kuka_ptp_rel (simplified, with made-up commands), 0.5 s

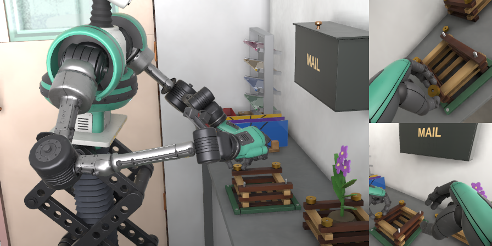R joints -6 54 18 104 118 -59 -30, 454 -297 212, 7 70 -71, 84 34 43, 32, tips 15 23 125, 24 71 126, 6 70 125, -10 40 66, -22 39 59. L joints 49 15 -70 108 10 -93 69, 433 -67 89, 0 -1 -100, -100 6 0, 23, tips 16 -27 124, 24 -65 125, 6 -67 125, -10 -40 66, -21 -39 59. Torso joints 248. Base. Camera 402 -1432 641, -8 95 -29, 100 8 -4

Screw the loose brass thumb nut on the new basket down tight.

R: PTP_REL {A1 -0.07, A2 -0.03, A3 0.11, A4 0.02, A5 0.03, A6 -0.05, A7 -0.02}
R: GRIP(32.6)
L: PTP_REL {A1 -0.64, A2 -2.53, A3 0.23, A4 -1.65, A5 -2.76, A6 -4.30, A7 4.66}
L: GRIP(16.9)
L: SET_thumb({thumb_x 0.2, thumb_y -3.0, thumb_z -0.2})
L: SET_index({index_x -0.6, index_y 2.9, index_z -0.1})
L: SET_middle({middle_x 0.0, middle_y 1.9, middle_z 0.0})
